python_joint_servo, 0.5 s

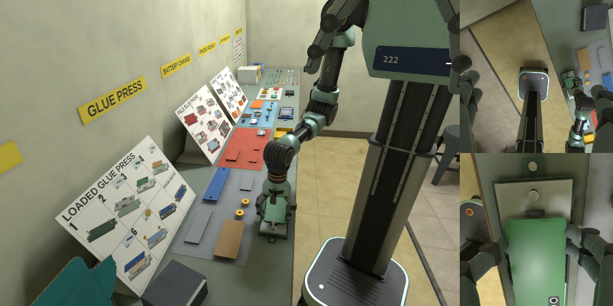R joints -8 5 98 5 -89 66, 384 -261 35, 3 1 -100, 42 -91 0, 65, tips 0 -41 145, 12 40 147, -12 40 147. L joints 105 -23 11 6 -115 115, 623 -15 590, 0 0 -100, 0 -100 0, 126, tips 0 75 145, 12 -74 147, -12 -74 147. Torso joints 870. Base. Camera 953 44 663, -65 -56 -51, -63 78 -5
right.servo_j([-0.131, 0.082, 1.716, 0.089, -1.552, 1.150])
right.gripper.move(0.065)
right.move_thumb(0.000, -0.041, 0.145)
right.move_index(0.012, 0.040, 0.147)
right.move_middle(-0.012, 0.040, 0.147)
left.servo_j([1.831, -0.407, 0.193, 0.110, -2.001, 2.011])
left.gripper.move(0.126)
left.move_thumb(0.000, 0.075, 0.145)
left.move_index(0.012, -0.074, 0.147)
left.move_middle(-0.012, -0.074, 0.147)
torso.move(0.870)
base.move(0.000, 0.000, 0.000)

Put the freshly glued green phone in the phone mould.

right.gripper.move(0.079)
right.move_thumb(0.000, -0.049, 0.146)
right.move_index(0.012, 0.048, 0.147)
right.move_middle(-0.012, 0.048, 0.147)
